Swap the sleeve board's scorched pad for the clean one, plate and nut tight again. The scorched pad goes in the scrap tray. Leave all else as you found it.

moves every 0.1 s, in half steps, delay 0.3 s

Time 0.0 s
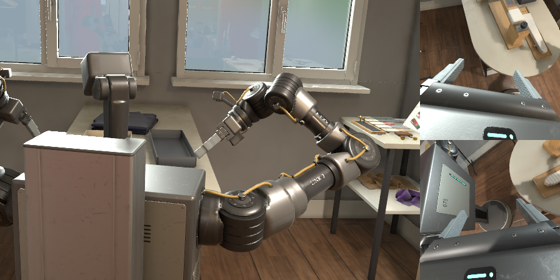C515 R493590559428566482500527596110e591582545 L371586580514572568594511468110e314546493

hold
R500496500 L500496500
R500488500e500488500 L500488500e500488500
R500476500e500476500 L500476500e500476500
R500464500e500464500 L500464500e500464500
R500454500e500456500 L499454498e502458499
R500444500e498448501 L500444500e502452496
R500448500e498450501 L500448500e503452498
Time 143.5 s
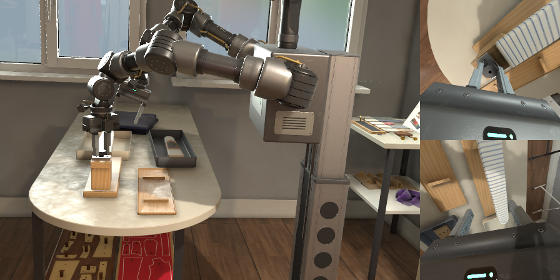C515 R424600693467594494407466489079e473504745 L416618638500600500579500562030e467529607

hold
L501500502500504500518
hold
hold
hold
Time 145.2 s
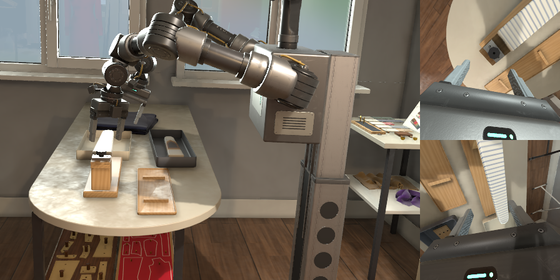C515 R424600693467594494407466489079e473504745 L422601630479598505566510574086e471515574

hold
hold
L500502500
hold
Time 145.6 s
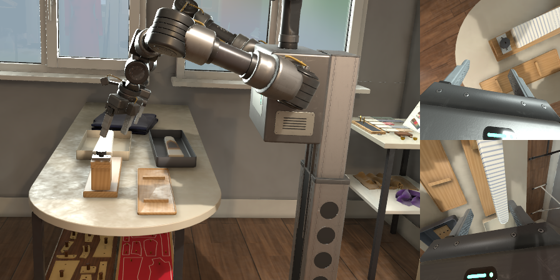C515 R424599693467594494407466489079e473504745 L428596623467594509550509586086e474514563

hold
hold
hold
hold
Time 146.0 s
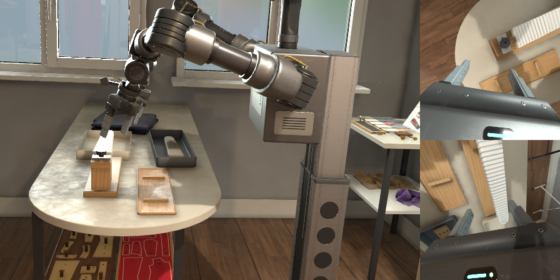C515 R424600693467594494407466489079e473504745 L428596623467594509550509586086e474514563

hold
hold
hold
hold
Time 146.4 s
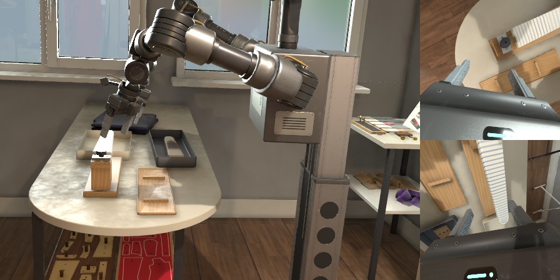C515 R424600693467594494407466489079e473504745 L428596623468594509550509586086e474514563

hold
hold
hold
hold
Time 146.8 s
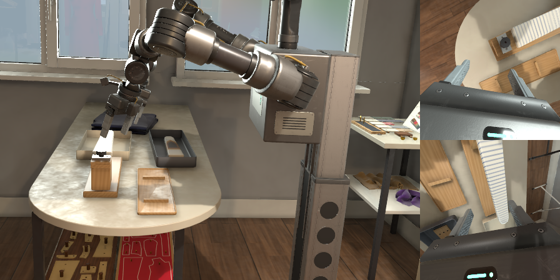C515 R424600693467594494407466489079e473504745 L428596623468594509550509586086e474514563

done
